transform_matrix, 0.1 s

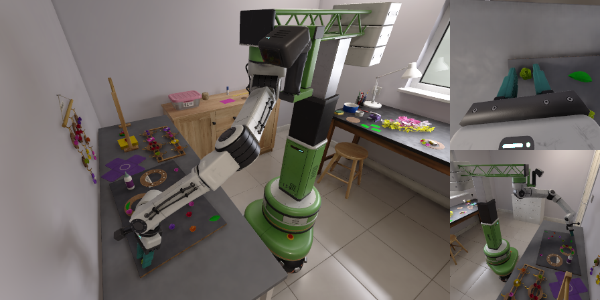R 941 52 33, 36 3 -93, 8 -100 0, 34. Base. Camera 945 530 727, -51 -66 -55, -78 62 -2
matrix: 0.931 0.084 0.356 0.941 0.078 -0.996 0.033 0.052 0.358 -0.003 -0.934 0.033; gripper: 0.034
base: 0.000 0.000 0.000

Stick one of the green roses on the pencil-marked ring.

matrix: 0.930 0.084 0.359 0.943 0.077 -0.996 0.033 0.052 0.360 -0.003 -0.933 0.029
